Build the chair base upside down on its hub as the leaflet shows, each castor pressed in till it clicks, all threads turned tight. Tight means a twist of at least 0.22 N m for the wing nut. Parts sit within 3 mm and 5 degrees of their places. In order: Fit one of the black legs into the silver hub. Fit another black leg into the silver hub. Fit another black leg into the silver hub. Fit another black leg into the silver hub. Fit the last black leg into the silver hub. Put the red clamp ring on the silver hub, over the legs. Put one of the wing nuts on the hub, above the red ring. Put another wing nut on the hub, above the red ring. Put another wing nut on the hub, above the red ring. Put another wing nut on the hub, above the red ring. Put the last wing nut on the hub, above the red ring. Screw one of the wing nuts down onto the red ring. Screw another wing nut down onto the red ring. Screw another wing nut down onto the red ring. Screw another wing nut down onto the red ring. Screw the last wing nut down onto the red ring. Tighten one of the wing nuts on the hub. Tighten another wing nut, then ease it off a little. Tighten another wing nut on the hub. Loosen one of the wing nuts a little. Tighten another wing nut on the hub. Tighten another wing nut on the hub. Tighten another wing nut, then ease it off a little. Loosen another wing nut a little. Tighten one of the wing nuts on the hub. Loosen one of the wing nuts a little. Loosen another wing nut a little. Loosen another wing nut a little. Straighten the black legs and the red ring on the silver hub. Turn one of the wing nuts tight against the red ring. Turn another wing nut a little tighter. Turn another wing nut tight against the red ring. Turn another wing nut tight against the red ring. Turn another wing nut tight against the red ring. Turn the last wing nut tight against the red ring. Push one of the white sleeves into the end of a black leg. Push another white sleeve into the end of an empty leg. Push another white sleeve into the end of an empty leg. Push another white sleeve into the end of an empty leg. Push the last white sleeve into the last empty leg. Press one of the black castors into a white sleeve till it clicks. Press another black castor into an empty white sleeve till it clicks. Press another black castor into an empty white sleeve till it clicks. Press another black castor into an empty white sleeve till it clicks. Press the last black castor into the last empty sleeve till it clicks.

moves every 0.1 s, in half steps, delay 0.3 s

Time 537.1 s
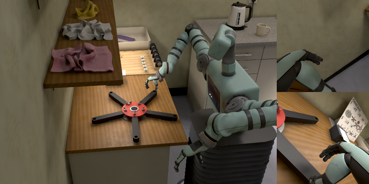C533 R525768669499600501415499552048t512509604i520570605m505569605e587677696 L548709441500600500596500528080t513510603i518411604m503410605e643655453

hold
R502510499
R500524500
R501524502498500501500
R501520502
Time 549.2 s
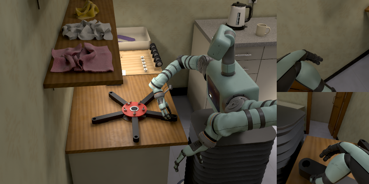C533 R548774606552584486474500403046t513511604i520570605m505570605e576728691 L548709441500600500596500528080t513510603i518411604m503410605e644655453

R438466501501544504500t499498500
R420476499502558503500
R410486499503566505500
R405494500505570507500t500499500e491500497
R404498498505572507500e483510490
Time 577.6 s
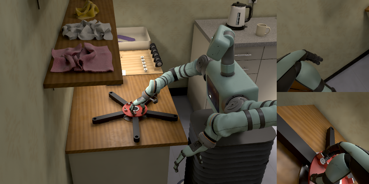C533 R501773608499600500400499495039t513513604i520565605m505565605e562743674 L548709441500600500596500528080t513510603i518411604m503410605e644655453

R497492499t500503500
R500480500t500504501i499497500m499493498
R501468502t500502500i499499500m499495498
R504464502t500499500i500501500m500497499
R503476501t500499500i501505501m500504501
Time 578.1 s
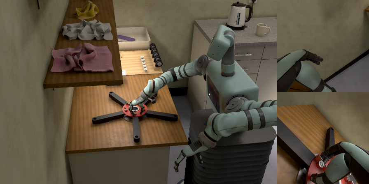C533 R499772608500600500400500495031t513514604i519558605m506558605e560742673 L548709441500600500596500528080t513510603i518411604m503410605e644655453

Rt500499500i501506501m501508502
R500496500m500508502
Ri500503500m500506501
R503494501t500505500i500496500m500498500
R504474502500498500500t500505499i500497499m500497499
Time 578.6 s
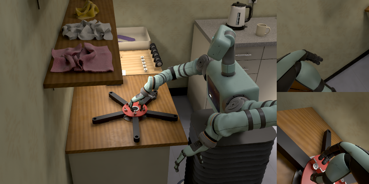C533 R499767608500600500400500495034t513515605i520562606m505560605e558740673 L548709441500600500596500528080t513510603i518411604m503410605e644655453

R502452503500496500500t500509499i500496499m500496499
R500440510500488500500t500501500i500499500m500501500
R499436516500478500500t500503500i500498500m500499500
R499452520500468500500t500498501i500500501m500499501
R499470527500460500500t500503500i500499500m500499500
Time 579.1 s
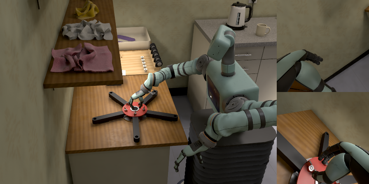C533 R499760608500600500400500492026t513521604i520559605m505560604e557737674 L548709441500600500596500528080t513510603i518411604m503410605e644655453

R497484534500452500500t500499500i501500500m500499500
R494494538500444500500e534498525
R494498541500438500500t500498500i500501500e531502520
R495498542500436500500e522498514
R495498542500434500500e509498506
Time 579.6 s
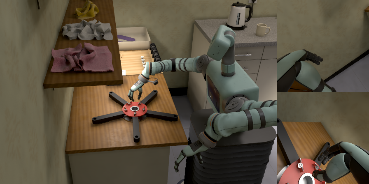C533 R498751615500600500410500456025t513521604i520558605m505559605e560729682 L548709441500600500596500528080t513510603i518411604m503410605e644655453

R495498542501434502500e497498499
R495498542501436502500e487494495
R496498539502436499500e479490490
R496498537502442499500e472488488
R497496531500450500500
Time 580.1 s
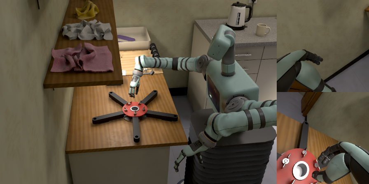C533 R496751627499600500453500412026t513520604i520559605m505559605e565729685 L548709441500600500596500528080t513510603i518411604m503410605e644655453

R499496523501462502500
R500496517503474501500
R501498509502486499500
hold
hold
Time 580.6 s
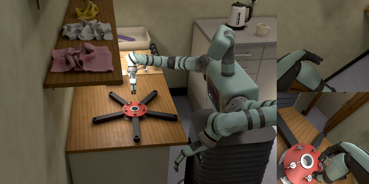C533 R495751636499600500498499400027t513520604i520559605m505559605e559726683 L548709441500600500596500528080t513510603i518411604m503410605e644655453

R484504516500514500500
R465510534500528500500
R448516548501542502500
R436520559501554502500
R427522567501560502500
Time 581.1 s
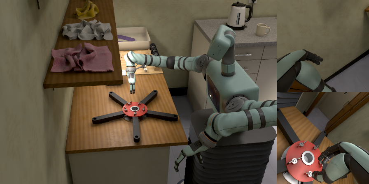C533 R492752639500600500495500400027t513520604i520559605m505559605e558725682 L548709441500600500596500528080t513510603i518411604m503410605e644655453

R422522570501562502500
R426520565501558502500
R436520559504552502500t500497500i500503500m500503500
R450532547504542502500t500491500i500508500m500509500
R463542535502532503500t500489500i500510500m500511500
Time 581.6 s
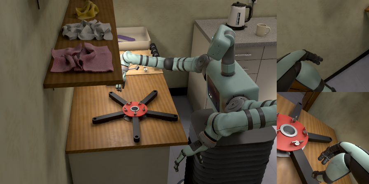C533 R473759656501600499446500416027t513520604i520559605m505559605e555726679 L548709441500600500596500528080t513510603i518411604m503410605e644655453

R478544520502520503500t500492500
R491538511502510503500
R498522504
hold
R503498501
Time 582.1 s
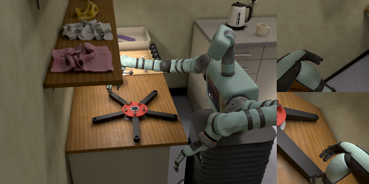C533 R462768665500600500424500435046t513510605i520569605m505569605e550728674 L548709441500600500596500528080t513510603i518411604m503410605e644655453

hold
R502498499
R502508499
R502520499
R502522499499502498500
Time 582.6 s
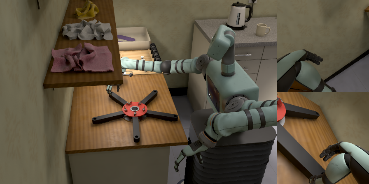C533 R461771666499600501423500436048t513509605i520570605m505570605e550729673 L548709441500600500596500528080t513510603i518411604m503410605e644655453

R502518499
R503514501
R504508499
R506504501
R508500504
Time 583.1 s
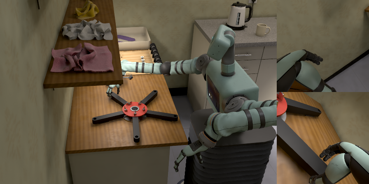C533 R461777666500600500422500437048t513509605i520570605m505570605e549731671 L548709441500600500596500528080t513510603i518411604m503410605e644655453

R508498504
R508498504
hold
R505496504
R505496504
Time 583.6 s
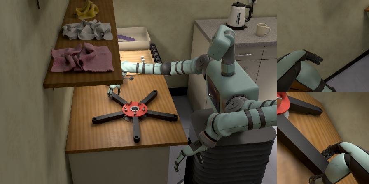C533 R463779666500600500422500437048t513509605i520570605m505570605e550732672 L548709441500600500596500528080t513510603i518411604m503410605e644655453

R505496504
Rm500498500
Ri500498500
hold
Ri500497500m500497500
hold
R506496501i500496500m500496500
R507496503
hold
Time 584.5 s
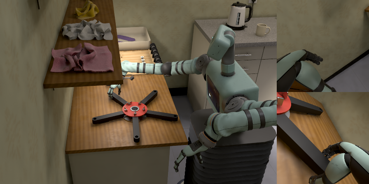C533 R463779667500600500422500437050t513509604i520571605m505571605e551732673 L548709441500600500596500528080t513510603i518411604m503410605e644655453

Rm500496500
Ri500496500m500495500
Ri499495500
hold
Rm500495499
R505498504i500495500
Rm500495499
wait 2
R508496504i500495500m500495499
hold
Ri500494500
Rm500494499
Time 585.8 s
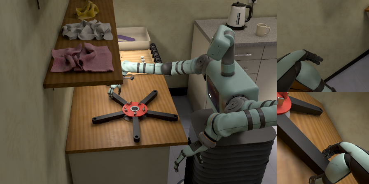C533 R463779667500600500422500437049t513509604i520570605m505570606e552732673 L548709441500600500596500529080t513510603i518411604m503410605e644655453

Ri499494499
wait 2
R502498499
R497496495
R494496495
R494496495i500497500m500497499
Rm500499499
